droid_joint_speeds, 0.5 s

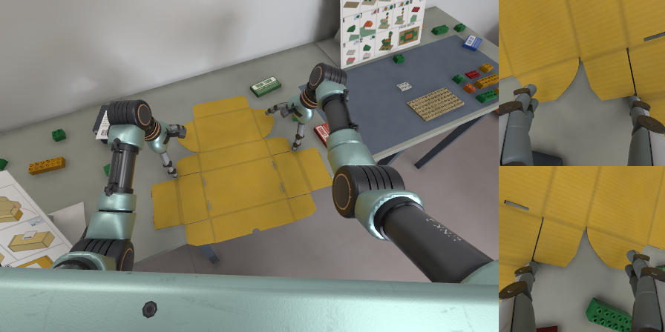R joints 43 -6 49 17 -87 -33, 639 -91 36, 6 37 -93, 80 54 27, 126, tips 0 -75 145, 12 74 147, -12 74 147. L joints 14 8 94 18 -94 1, 542 246 32, 23 -17 -96, -97 1 -24, 126, tips 0 77 145, 12 -74 147, -12 -74 147. Torso joints 678. Base. Head 2 60. Camera 120 3 683, 50 2 -87, 3 -100 0

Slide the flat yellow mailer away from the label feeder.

[0.04, 0.02, 0.06, 0.01, -0.09, 0.02, 0.00, 0.000, 0.000, 0.000, 0.000, 0.000, 0.000, 0.000, 0.000, 0.000, 0.04, 0.04, 0.06, 0.05, -0.10, 0.03, 0.00, 0.000, -0.003, 0.000, 0.000, 0.000, 0.000, 0.000, 0.000, 0.000, 0.000, 0.000, 0.000, 0.000, 0.00, 0.00]
